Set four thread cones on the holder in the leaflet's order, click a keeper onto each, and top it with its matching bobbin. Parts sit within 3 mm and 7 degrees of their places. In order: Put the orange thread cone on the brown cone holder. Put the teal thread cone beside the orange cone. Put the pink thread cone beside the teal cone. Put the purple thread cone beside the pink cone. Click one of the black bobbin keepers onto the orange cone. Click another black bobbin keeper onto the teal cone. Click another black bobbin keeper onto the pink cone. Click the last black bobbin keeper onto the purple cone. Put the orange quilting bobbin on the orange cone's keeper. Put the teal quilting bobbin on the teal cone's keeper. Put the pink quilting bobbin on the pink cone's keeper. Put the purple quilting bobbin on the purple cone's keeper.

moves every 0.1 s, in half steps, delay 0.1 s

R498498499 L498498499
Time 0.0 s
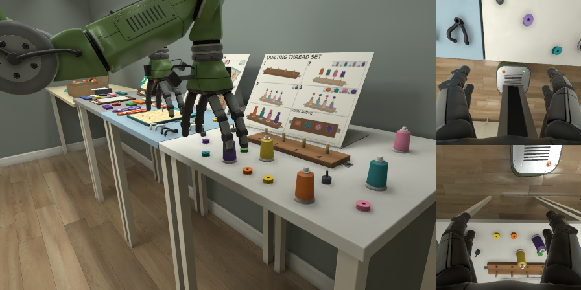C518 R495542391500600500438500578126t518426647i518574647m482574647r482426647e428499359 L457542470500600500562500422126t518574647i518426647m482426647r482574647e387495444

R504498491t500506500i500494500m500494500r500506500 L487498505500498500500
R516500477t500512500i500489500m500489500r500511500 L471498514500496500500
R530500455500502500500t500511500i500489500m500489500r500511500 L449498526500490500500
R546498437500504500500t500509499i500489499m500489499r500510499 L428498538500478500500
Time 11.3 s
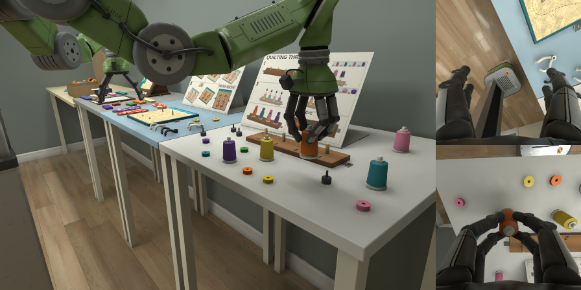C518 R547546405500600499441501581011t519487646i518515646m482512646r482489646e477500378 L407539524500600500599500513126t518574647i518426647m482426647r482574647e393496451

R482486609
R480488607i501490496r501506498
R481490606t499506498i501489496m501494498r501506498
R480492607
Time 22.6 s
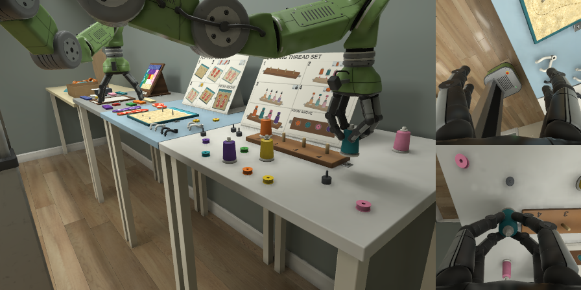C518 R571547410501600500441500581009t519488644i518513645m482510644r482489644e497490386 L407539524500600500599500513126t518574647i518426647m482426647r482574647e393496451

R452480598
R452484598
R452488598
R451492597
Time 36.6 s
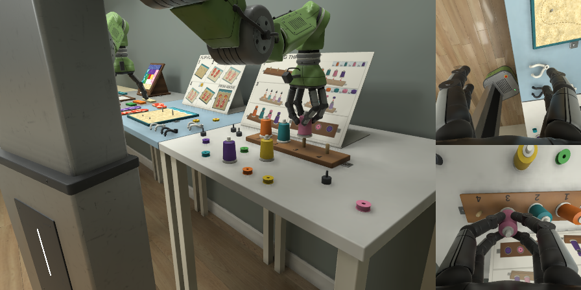C518 R559550445500600500441500581008t519488645i518512646m482511645r482487645e510495385 L411539524500600500592500540126t518574647i518426647m482426647r482574647e418495449

R499522497
R499526497
R499528497
R499524497
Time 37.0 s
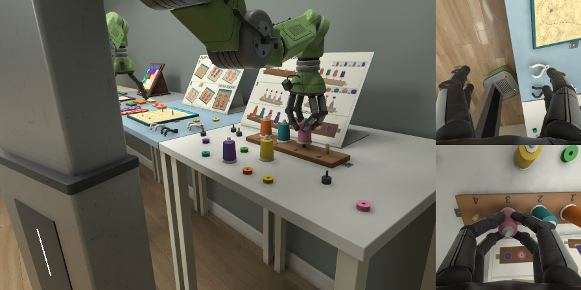C518 R559555445500600500441500581008t519488645i518512646m482511645r482487645e510497385 L411539524500600500592500540126t518574647i518426647m482426647r482574647e418495449

R501516498
R499508497
R499502497
hold
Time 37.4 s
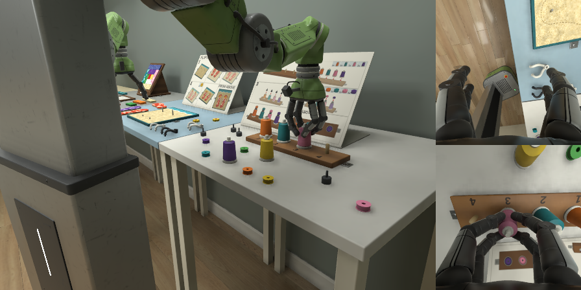C518 R559558445500600501441500581008t519488645i518512646m482511645r482487645e510498385 L411539524500600500592500540126t518574647i518426647m482426647r482574647e418495449

hold
Rt499508497i500485493m500487494r500514494
R499498497t499500500i500496498m500497498r500504498
Rt499491502i500508501m500509501r500493501
Rt499488501i500512501m500513501r500489501
Rt500488501i500513501m500514501r500488501
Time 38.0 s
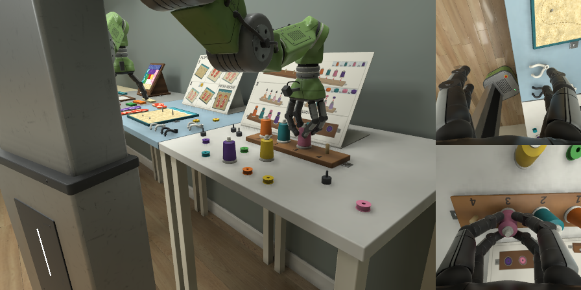C518 R559558445500600500441500581021t518481646i518517646m482517646r482483646e510498385 L411539524500600500592500540126t518574647i518426647m482426647r482574647e418495449

R499494497t500494500m500509501r500492501
R499480497t500499500i500503500m500503500r500497500
R497462498
R477444494i500499500m500499500
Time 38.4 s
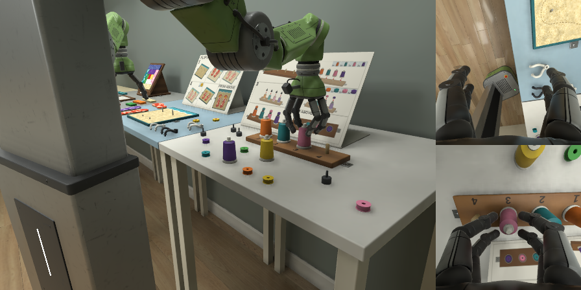C518 R559554445500600501441500581034t518476646i518525646m482525646r482475646e510497385 L411539524500600500592500540126t518574647i518426647m482426647r482574647e418495449

R455436491
R428448485
R406468482
R396488478
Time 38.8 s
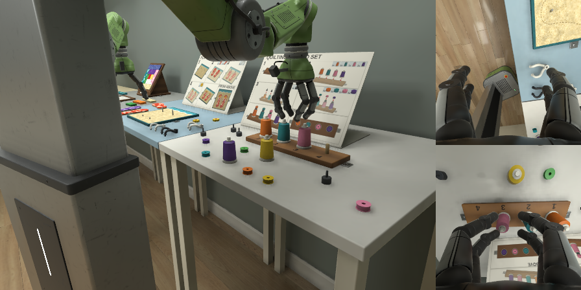C518 R545543443501600501441500581033t518476646i518524646m482524646r482476646e503492378 L411539524500600500592500540126t518574647i518426647m482426647r482574647e418495449

R393502476
R393512476
R395516477499500502500
R398522476
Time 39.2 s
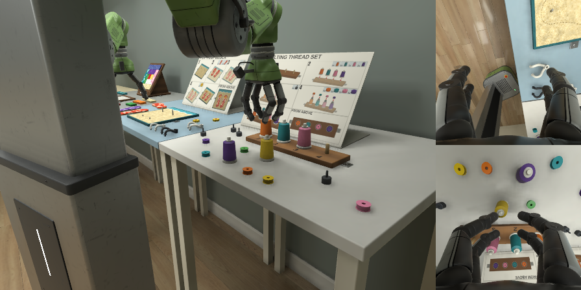C518 R523545438501600500441500581033t518476646i518524646m482524646r482476646e498490365 L411539524500600500592500540126t518574647i518426647m482426647r482574647e418495449

R402524477
R419520481
R441514487
R468510490
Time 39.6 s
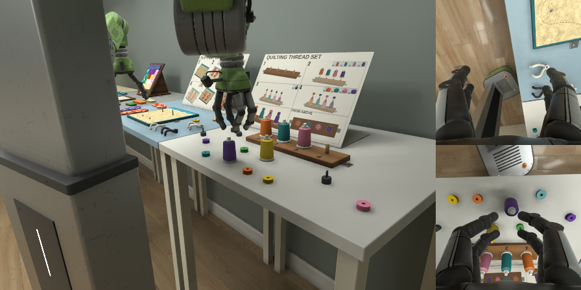C518 R507549435501600500441501581033t518476646i518524646m482524646r482476646e499489358 L411539524500600500592500540126t518574647i518426647m482426647r482574647e418495449

R489504495499500502500
hold
hold
hold
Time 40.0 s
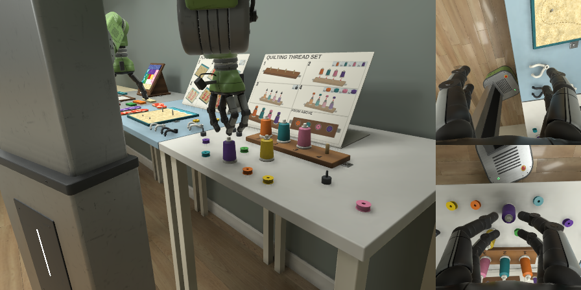C518 R505549434500600500441501581033t518476646i518524646m482524646r482476646e500489358 L411539524500600500592500540126t518574647i518426647m482426647r482574647e418495449

hold
R499516497
R498532499
R500542500502500501500
R500544500
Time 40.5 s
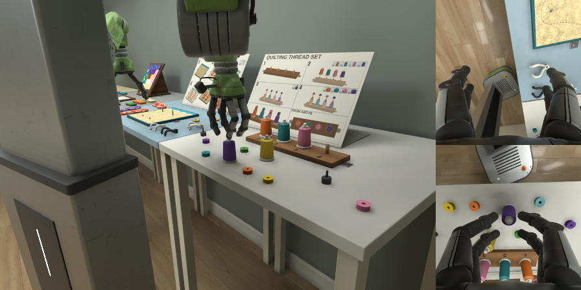C518 R505553434500600500441500581033t518476646i518524646m482524646r482476646e500491358 L411539524500600500592500540126t518574647i518426647m482426647r482574647e418495449

R501540498
R499532497
R499518497
hold
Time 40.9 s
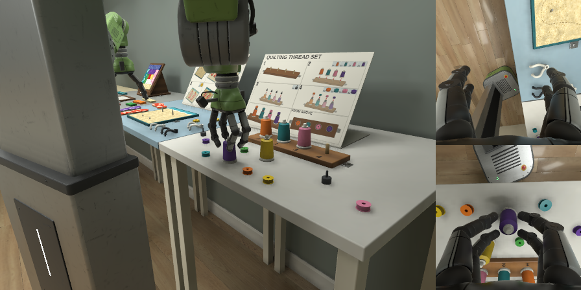C518 R505561434500600500441500581032t518476646i518524646m482524646r482476646e500494358 L411539524500600500592500540126t518574647i518426647m482426647r482574647e418495449

hold
hold
Rt500505500i500495500m500495500r500505500
Rt500511500i500489500m500490500r500510500
Rt500502499i500496499m500496499r500504499
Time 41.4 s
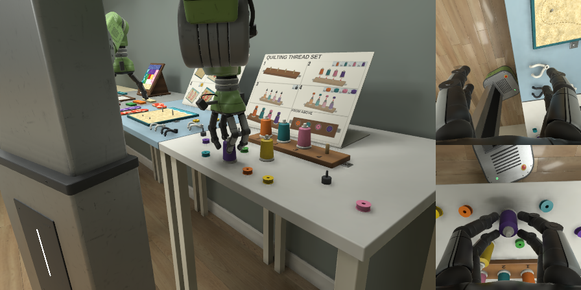C518 R505562434500600500441500581023t518481646i518520647m482520646r482479646e499494358 L411539524500600500592500540126t518574647i518426647m482426647r482574647e418495449

Rt500507498i500489497m500490497r500511497
Rt500503500i500497500m500497500r500503500
Rt500502501
Rt500498501i500501501m500502501r500499501
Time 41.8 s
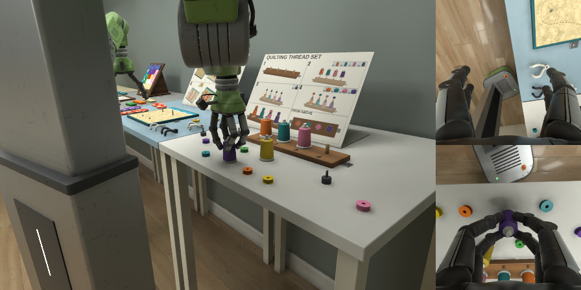C518 R505561435500600500441500581013t518485646i518514646m482515646r482485646e499494358 L411539524500600500592500540126t518574647i518426647m482426647r482574647e418495449

Rt500503498i500493497m500494497r500507497
Rt500509496i500486494m500486494r500514494
Rt500511495i500483492m500483493r500517492
R501490498m500486494r500516493
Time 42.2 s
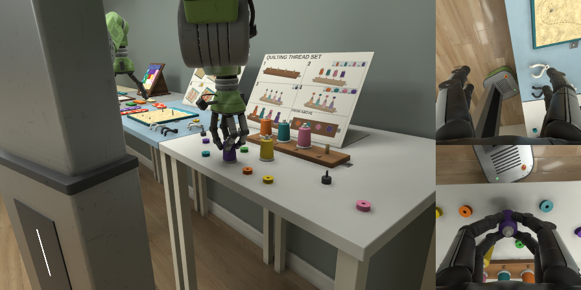C518 R505562434500600500441500581009t518487645i518512645m482512644r482487645e500494358 L411539524500600500592500540126t518574647i518426647m482426647r482574647e418495449

R501472498i500486494m500487495e500500500
R508450498e498506503 Le500500500
R526428498e494506508
R545420504e491494520
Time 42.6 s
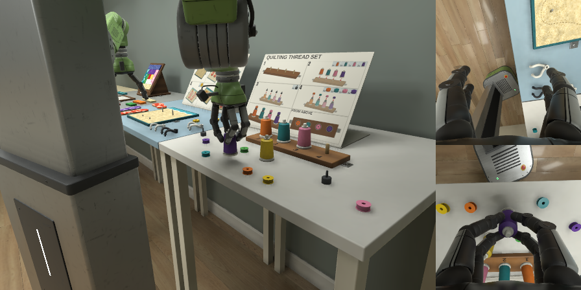C518 R507552434500600500441499581008t519487645i518511645m482512644r482487645e499494358 L411539524500600500592500540126t518574647i518426647m482426647r482574647e418495449

R565428515e493488539
R579442530
R586460541
R592470543
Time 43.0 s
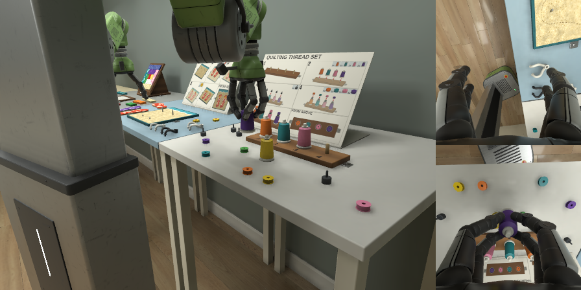C518 R522540440499600500441499581008t519487645i518511645m482512644r482487645e499492368 L411539524500600500592500540126t518574647i518426647m482426647r482574647e418495449

R596476536
R599480521
R601484504
R601488487
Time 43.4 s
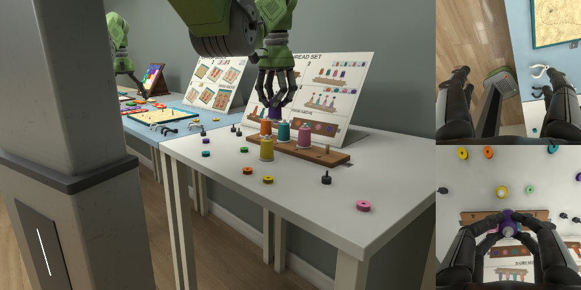C518 R543536445499600500441499581008t519487645i518511645m482512644r482487645e505491381 L411539524500600500592500540126t518574647i518426647m482426647r482574647e418495449

R600494474
R591506458
R578520442e518524498 Le500498500
R562534438
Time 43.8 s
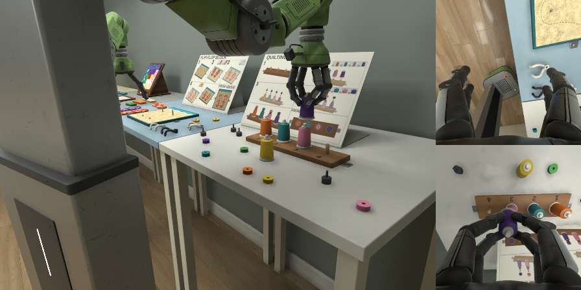C518 R562537437499600500441499581008t519487645i518511645m482512644r482487645e511492384 L411539524500600500592500540126t518574647i518426647m482426647r482574647e418494449

R546548447
R531554465
R516554484
R508538496
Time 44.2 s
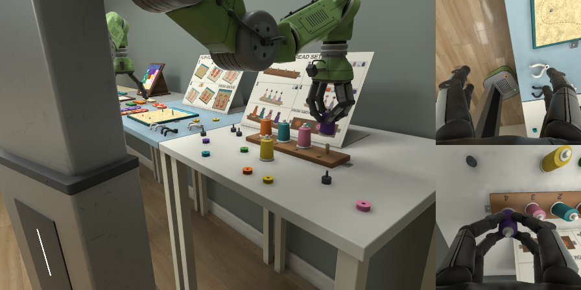C518 R570547430499600500441499581008t519487645i518511645m482512644r482487645e511499382 L411539524500600500592500540126t518574647i518426647m482426647r482574647e418494449

hold
R498502499
hold
hold
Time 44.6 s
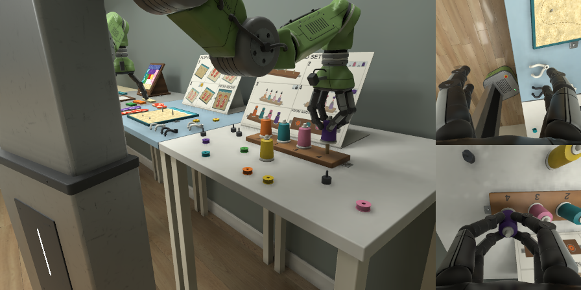C518 R570550430500600500441500581008t519487645i518511645m482512644r482487645e511500382 L411539524500600500592500540126t518574647i518426647m482426647r482574647e418494449

R498504496e497490498
R496508495498500499500
R495516497
R497524498
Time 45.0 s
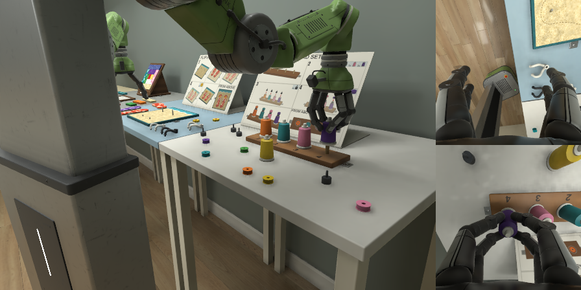C518 R570552430500600499441501581008t519487645i518511645m482512644r482487645e510499382 L411539524500600500592500540126t518574647i518426647m482426647r482574647e418494449

R501526498
R499526497
R498520499
R499514497
